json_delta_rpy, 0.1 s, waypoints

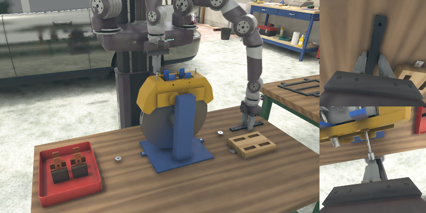R 245 -29 1024, 1 0 -100, 1 -100 0, 0. L 347 430 713, 1 0 -100, 100 0 1, 36. Base. Camera 1196 -398 1377, -82 33 -46, 37 93 1

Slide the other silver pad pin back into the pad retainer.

{"right": {"position": {"x": 10.8, "y": -0.8, "z": -0.2}, "rotation": {"roll": 0.1, "pitch": 0.0, "yaw": 0.0}}, "left": {"position": {"x": 0.0, "y": -0.1, "z": 0.0}, "rotation": {"roll": 0.3, "pitch": -0.3, "yaw": 0.1}}, "base": {"forward": 0.0, "left": -0.1, "turn_left": 0.0}}
